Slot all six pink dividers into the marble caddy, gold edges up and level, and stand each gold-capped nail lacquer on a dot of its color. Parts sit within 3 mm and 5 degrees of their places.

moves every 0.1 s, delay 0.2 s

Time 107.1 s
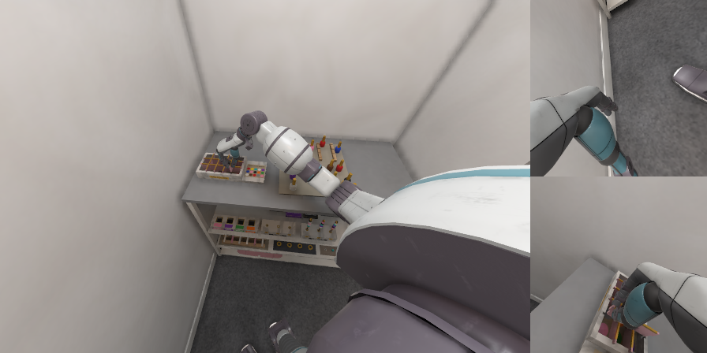C548 R458645402498600501401498514000t522548653i530568655m506569655e569625335 L413814194503584447536449422119t522514652i530370654m506370654e452653164 E468549

R500505500
R500503501
hold
hold
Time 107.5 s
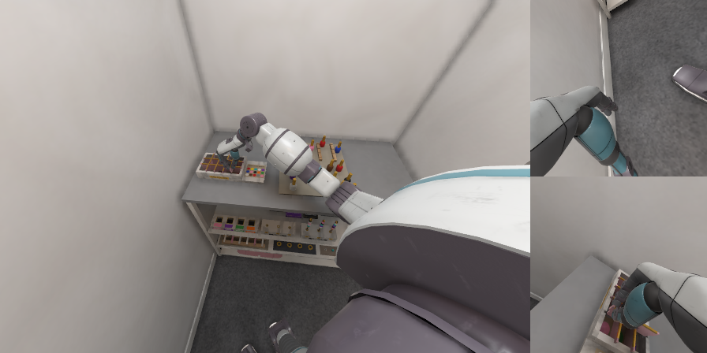C548 R458647402498600502401498514000t522548653i530568655m506569655e569625334 L413814194503584447536449422119t522514652i530370654m506370654e452653164 E468549

hold
R500503499
R500507499501500500500t500507498m500498499
R500508499
R500506500499500500500
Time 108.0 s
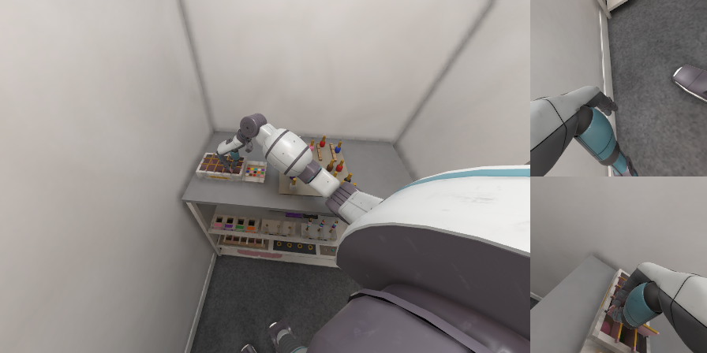C548 R458649402498600502401498514000t522548653i530568655m506569655e570626334 L413814194503584446536449422119t522514652i530370654m506370654e452653164 E468549

hold
hold
hold
R500502500501501500500
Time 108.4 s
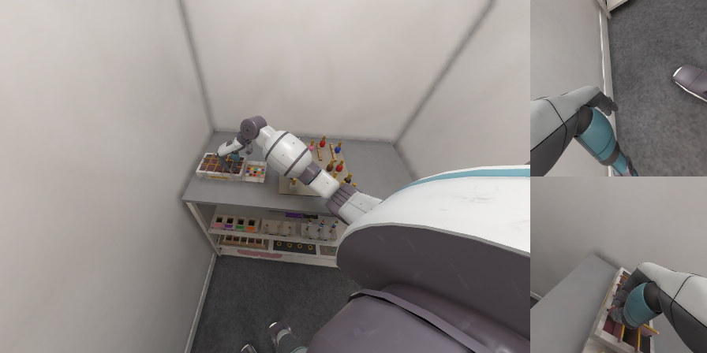C548 R458650401498600501401498514000t521548653i530568655m506569655e570626333 L413814194503584447536449422119t522514652i530370654m506370654e452653163 E468549

R500503500
R500505500
R500504501500500501500
R500503500499500501500
R500501500
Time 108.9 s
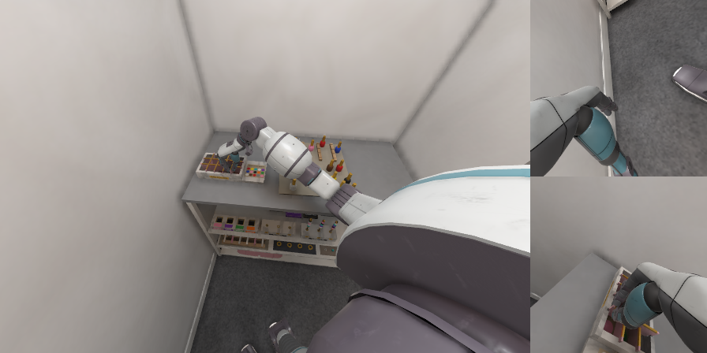C548 R458651402498600502401498515000t521548653i530568655m506569655e570627333 L413814194503584447536449422119t522514652i530370654m506370654e452653164 E468549

hold
hold
R500503500501500500500
R500505499502500500500
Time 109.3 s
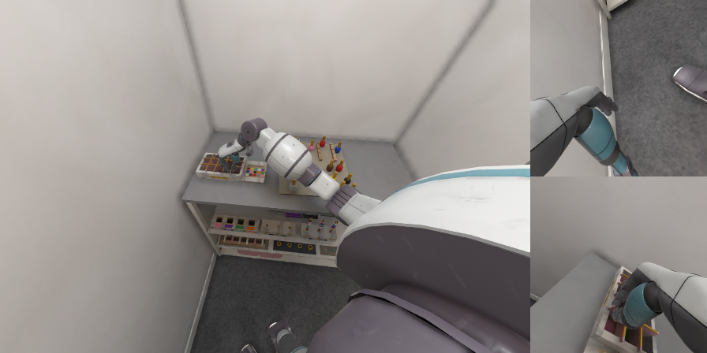C548 R458652402497600501401497515000t521548653i530568655m506569655e570627333 L413814194503584447536449422119t522514652i530370654m506370654e452653164 E468549

hold
R501502500501500500500
hold
hold
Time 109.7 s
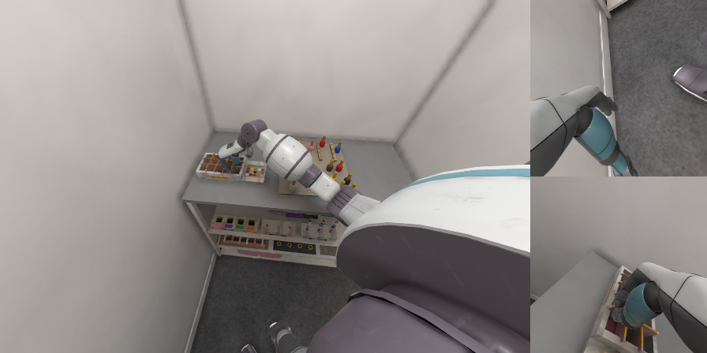C548 R457653402497600503401496515000t521548653i530568655m506569655e570627332 L413814195503584447536449422119t522514652i530370654m506370654e452653164 E468549

R500503500500500500500t500503499i500497499m500499499
Rt500499500i499500500m500499500
Ri500501500m500501500
R500501500
R500498501t500500499i500502500m500502500
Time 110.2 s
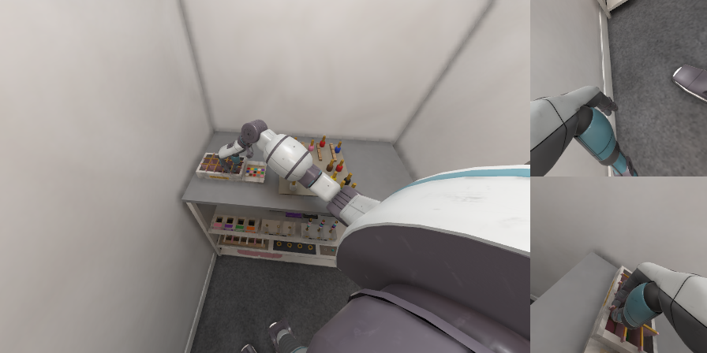C548 R457653402496600503401496515002t521546653i530568654m506569655e570627332 L413814195503584447536449422119t522514652i530370654m506370654e452653164 E468549

R500494500t500499500i500503500m500502500
R500487500t500495500i500506500m500505500
R500481500m500504500
R500475500i500503500
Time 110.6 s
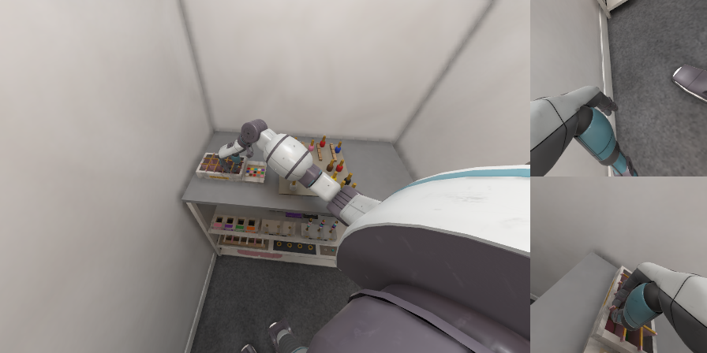C548 R458651401497600503401496515005t521546653i530570654m506571655e571627332 L414814194503584446536449422119t522514652i530370654m506370654e452653163 E468549

R500474500
R500482500
hold
hold
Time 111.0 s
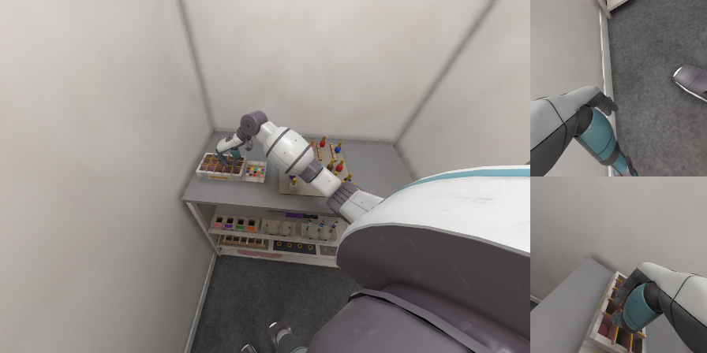C548 R458641402497600504401496515013t521541653i530574654m506575655e570624336 L413814195503584447536449422119t522514652i530370654m506370654e452653164 E468549

hold
hold
Rt500495501i499508502m500496497
Rt500478503i497526504m501484482
Rt500463502i495542501m502478460
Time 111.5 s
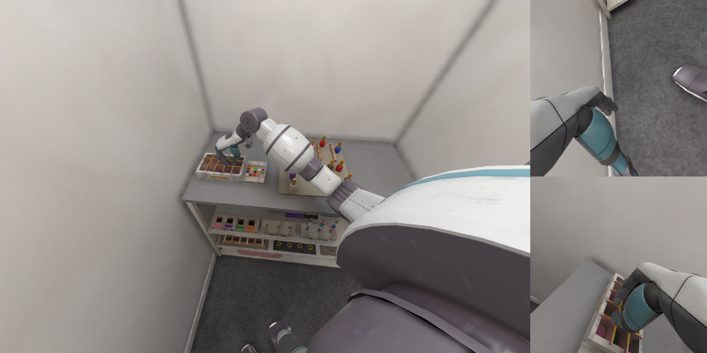C548 R458641402497600503401496515013t521541653i530574654m506575654e570624336 L413814194503584447536449422119t522514652i530370654m506370654e452653164 E468549

Rt501453498i494542498m502485449
Rt501465496i494530495m502496459
Rt500479496i496516496
Rt500492498i498506498m500501492
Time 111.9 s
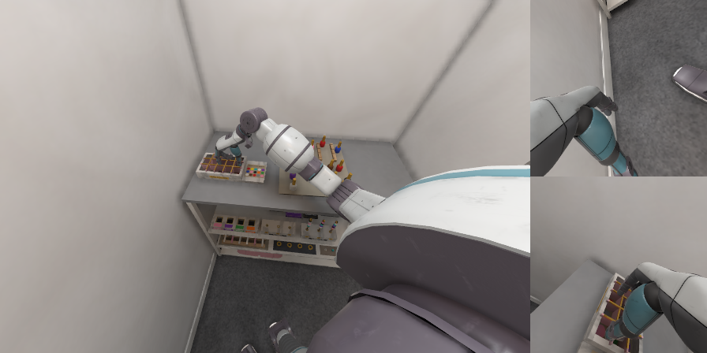C548 R458641401497600503401496515066t521499655i524619656m508553607e570624336 L413814194503584447536449422119t522514652i530370654m506370654e452653164 E468549

hold
R501499501t500503501i500499501m500500499
R507494504500502500500t500507501i500496501
R516489508500505500500t500510501i500492502e508498499
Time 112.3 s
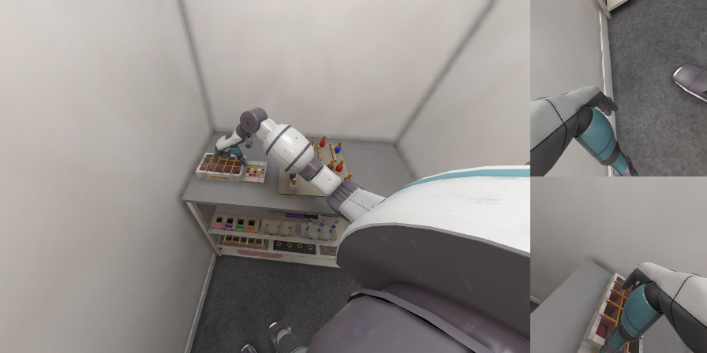C548 R458641401497600503401496515085t521486652i522629653m508554593e570624336 L413814194503584447536449422119t522514652i530370654m506370654e452653164 E468549

R530488514500509500500t500511500i500490501e517497497
R541490520499512500500t500510500i500493500e525496496
R546492523499513500500t500510500i500493499
R548494524500514500500t500510500i500493499
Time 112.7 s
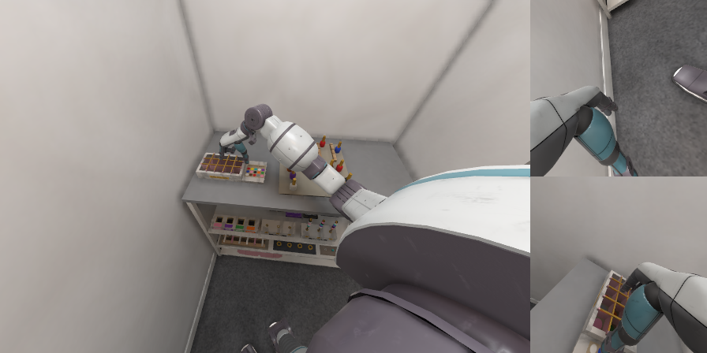C548 R467637406497600503403496524067t522498653i522617656m509554593e577622335 L414814195503584447536449422119t522514652i530370654m506370654e452653164 E468549

R548495524500514500500t500511500i500491499
R547497524499514500500t500512500i500490500
R547498524499514499500t500511500i500490500
R548499524500514499500t500510500i500489500e522495492
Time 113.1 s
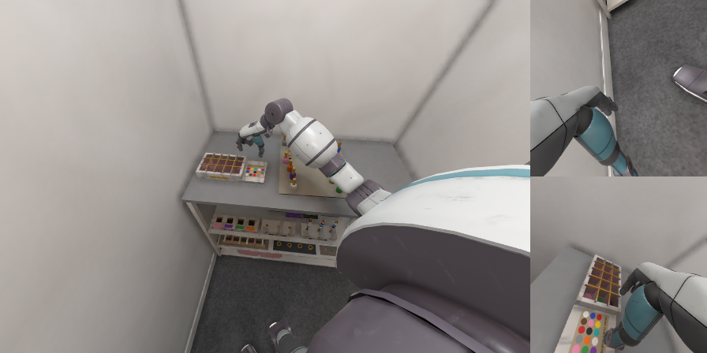C548 R487634416497600503410496543050t522511653i522607654m509554593e589620332 L413814195503584447536449422119t522514652i530370654m506370654e452653164 E468549

R548500524500514499500t500509500i500489500
R548500524500514500500t500509500i501489500
R548499524500514500500t500509500i501490500
R548500524500514499500t500499500i500498500
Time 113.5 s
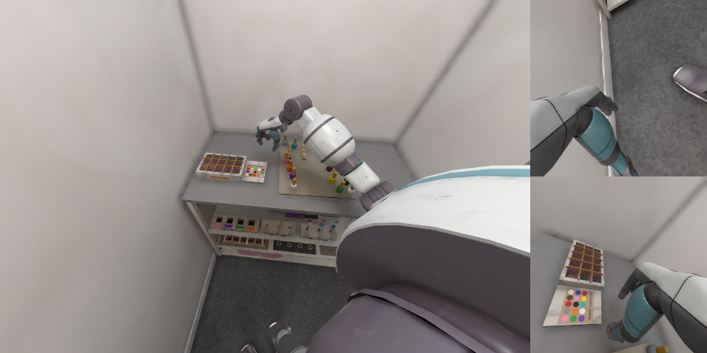C548 R507634426498600502421497561031t522523653i522594655m509554593e598617329 L413814195503584447536449422119t522514652i530370654m506370654e452653164 E468549

R548501524500514499500t500504499i500494499m500500497
R547502524500514499500t499500500i500498500m499500500
R548502524500514499500t500504500i500497500m500500501e511496496
R548502524500514500500t500500501i500501500m500500501
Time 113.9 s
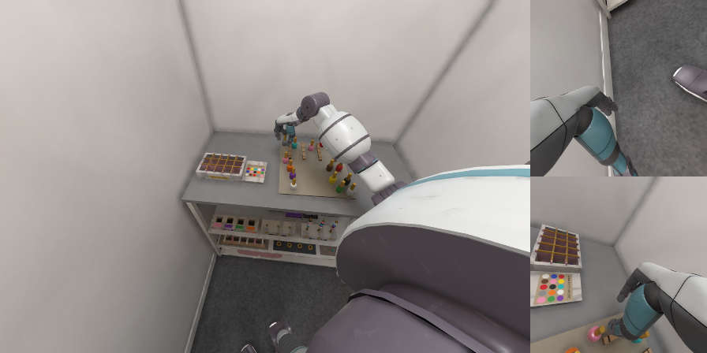C548 R528634436499600502435498576022t522528653i523586654m509554592e606614327 L413814195503584447536449422119t522514652i530370654m506370654e452653164 E468549

R548504523500514500500t500504499i500495499m500500498
R548504524500514499500t500501500i500499500m500501500
R547504524500514499500t500503499i500498500m500500499
R547504524500514499500t500500501i500502501m500500502
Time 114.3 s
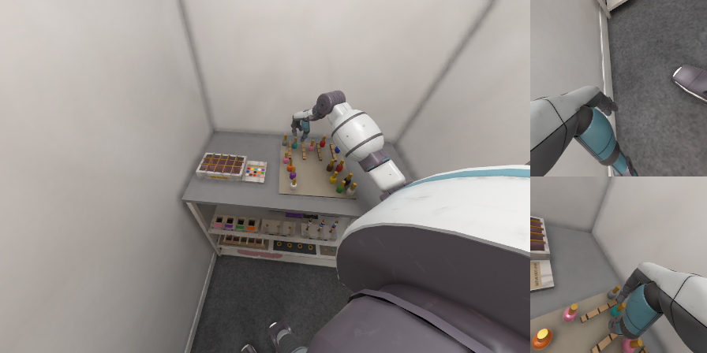C548 R548635446499600501452498588018t521531653i523584654m508554592e610612325 L413814194503584447536449422119t522514652i530370654m506370654e452653163 E468549

R547506524500514499500m500500501
R547507523500514499500t500499500
R546509523500514499500
R542511522500513499500
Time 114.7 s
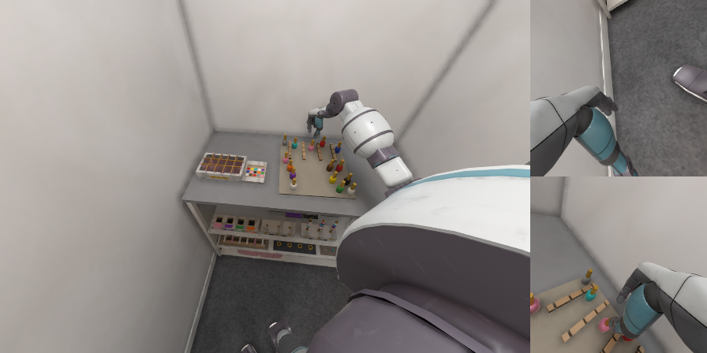C548 R568637456499600500471500596018t521531654i523585655m509554593e611609327 L413814194503584447536449422119t522514652i530370654m506370654e452653163 E468549

R531514516500509499500
R520514510501506499500
R509509505
hold
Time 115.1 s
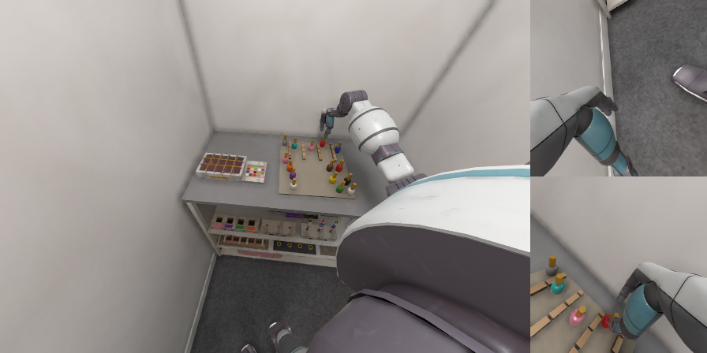C548 R584642464499600499486501599019t521531653i523585655m509554593e611608329 L413814194503584446536449422119t522514652i530370654m506370654e452653163 E468549

hold
hold
R499509499t500501501i500497500
R499517498t500504501i500494500
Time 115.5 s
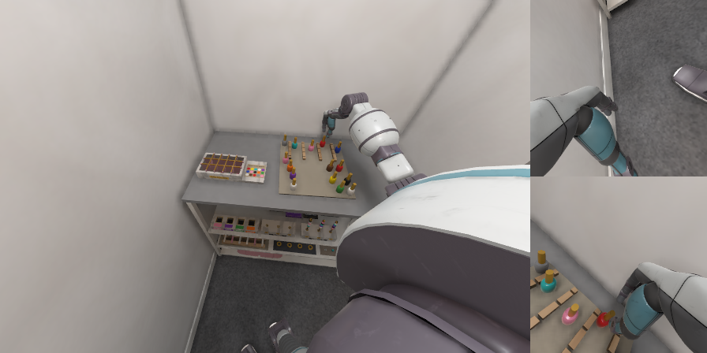C548 R586644464500600500488500599019t521531653i523585655m509554593e611608329 L413814194503584447536449422119t522514652i530370654m506370654e452653164 E468549

R499518498t500505500
R500511500t500506500i501494500
R500506501t500506500i501494500
R500504500t500505500i501494500
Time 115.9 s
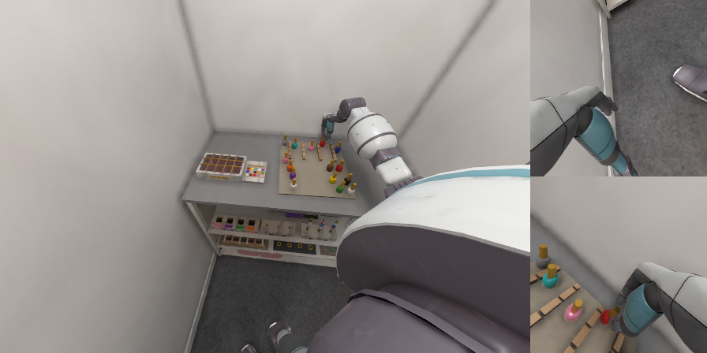C548 R586649464500600500488500599013t521534654i523580655m509554593e610610327 L414814194503584446536449422119t522514652i530370654m506370654e452653163 E468549

Rt500505500i501494500
Rt500505500i501494500
Rt500501499i500498499
Rt500506498i500494498m500500499
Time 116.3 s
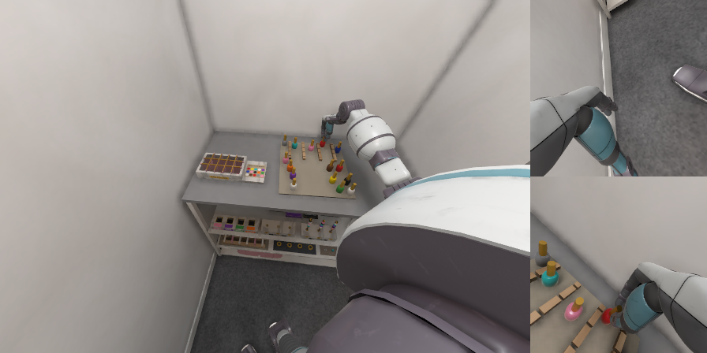C548 R586651464500600500488500599004t522540654i524574656m509555593e610610327 L413814194503584447536449422119t522514652i530370654m506370654e452653163 E468549

R500500500t501511496i501490496m500499496
R500497500t501514496i502487496
R500493500m500500496
R500488500m500500496
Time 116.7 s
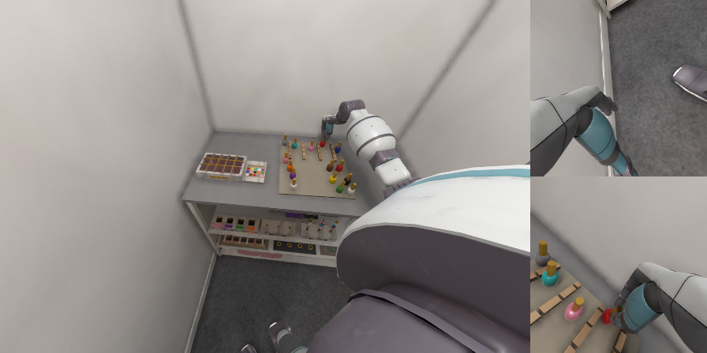C548 R586651464500600500488500599002t521541653i524572655m509554591e610610327 L414814194503584446536449422119t522514652i530370654m506370654e452653163 E468549

R500481500m500500496
R497474500m500500496
R485468497500499500500
R471466493499497500500m500500496
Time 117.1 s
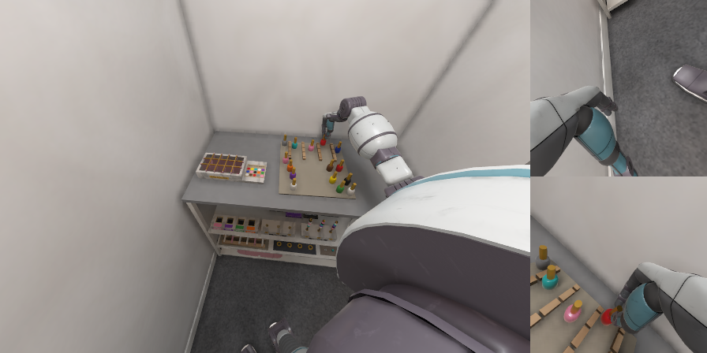C548 R586645464500600500488500599002t521541653i524572655m509554586e611608328 L413814194503584447536449422119t522514652i530370654m506370654e452653163 E468549

R458470490499496500500
R451477490500496500500t503513497m500500496
R448485489500495500500
R447489489500495501500m500501498
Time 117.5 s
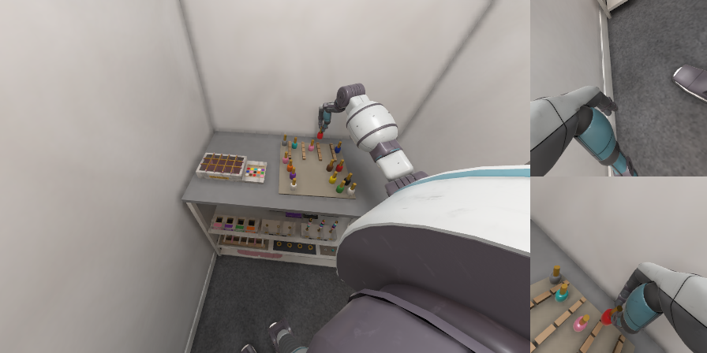C548 R572631461500600500484500599002t520541653i524572655m509554582e609607331 L413814194503584447536449422119t522514652i530370654m506370654e452653164 E468549

R446491489500495501500
R446494488500495500500
R445495488500495500500
R445496488500494501500
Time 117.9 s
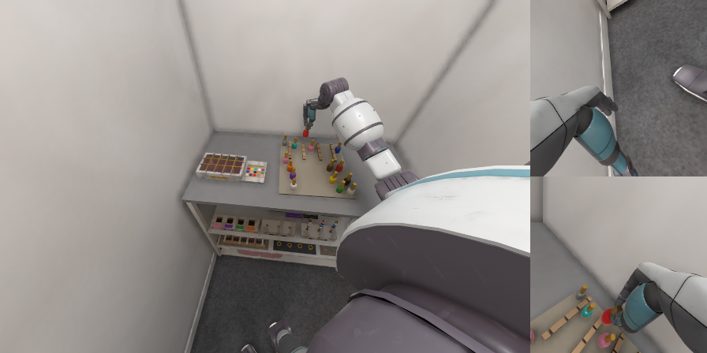C548 R549627456500600501477499597002t521542653i524572655m509555579e601610334 L413814194503584446536449422119t522514652i530370654m506370654e452653163 E468549

R445498488500494501500
R446500488500495501500
R446500488500495501500
R445500488500495501500
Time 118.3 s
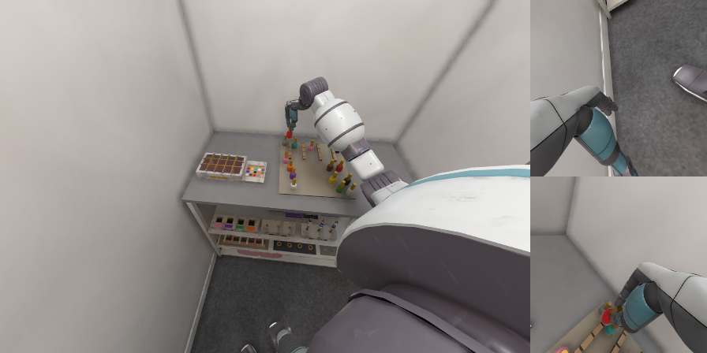C548 R526626451500600501469499595002t521542653i524572655m509555579e591613337 L413814194503584446536449422119t522514652i530370654m506370654e452653163 E468549

R445501488500495500500
R445502488500495500500
R446503488500495500500
R446503489500494501500
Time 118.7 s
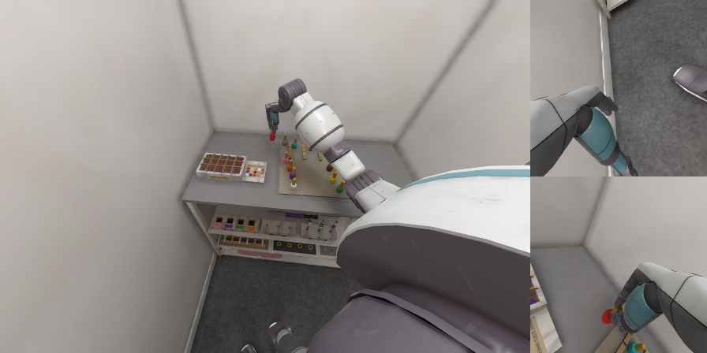C548 R503626446499600501462499593002t521542653i524572655m509555579e579616341 L413814194503584446536449422119t522514652i530370654m506370654e452653163 E468549

R446503489500494501500
R446504488501495500500
R445505488501495500500
R445506488500495500500
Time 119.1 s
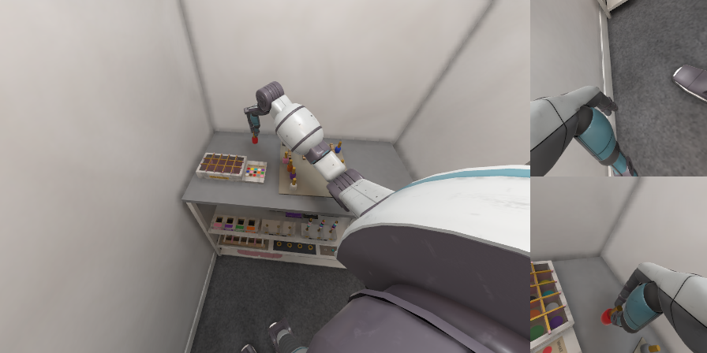C548 R480627442499600501455498589002t521542653i524572655m509555579e565617343 L413814194503584446536449422119t522514652i530370654m506370654e452653163 E468549

R445505488500495501500
R446506488500495501500
R446507488501495501500
R447507488501495500500
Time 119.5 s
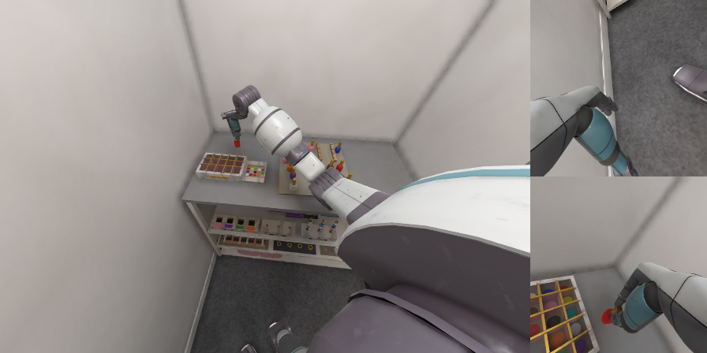C548 R457630437499600501449498586002t521542653i524572655m509555579e549618344 L413814194503584446536449422119t522514652i530370654m506370654e452653163 E468549

R448508488501495500500
R451509489500495500500
R461509492500496501500
R473508494
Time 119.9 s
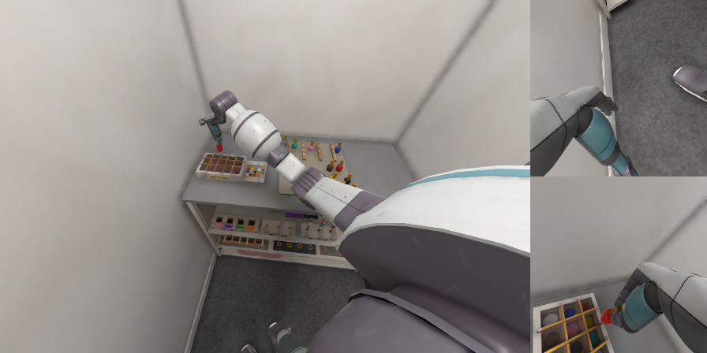C548 R434633432499600502442498582002t521542653i524572655m509555579e534617344 L414814194503584446536449422119t522514652i530370654m506370654e452653164 E468549

R487505497501499501500
hold
hold
Rt504513496m500501499
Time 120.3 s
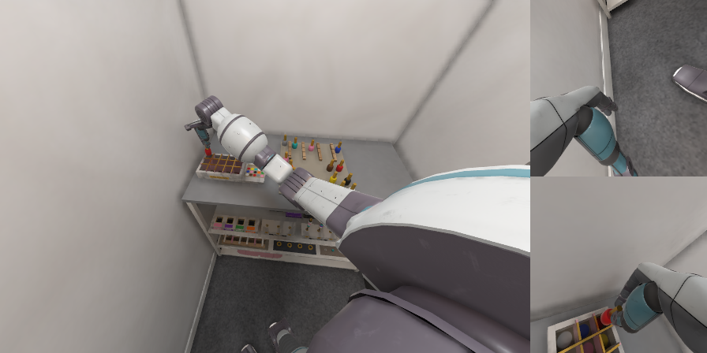C548 R424636430498600502440497580002t521542653i524572655m509555579e529617343 L414814194503584446536449422119t522514652i530370654m506370654e452653163 E468549

R500501500
R499502498
R499504497
R499508497
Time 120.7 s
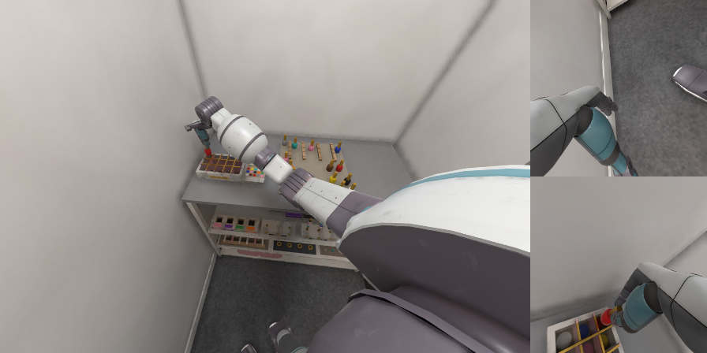C548 R424636430498600502440497580002t522542653i524572655m509556578e529617343 L414814194503584447536449422119t522514652i530370654m506370654e452653163 E468549

R500513499
R500519500
R500523500
R500521500t501512496
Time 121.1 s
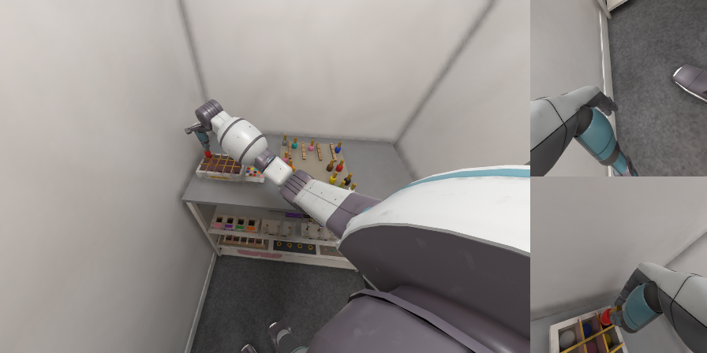C548 R424640429498600502440497580002t523542653i524572655m509556578e529619342 L413814194503584446536449422119t522514652i530370654m506370654e452653164 E468549

R500514500
R500507500500500500500
hold
R500502500
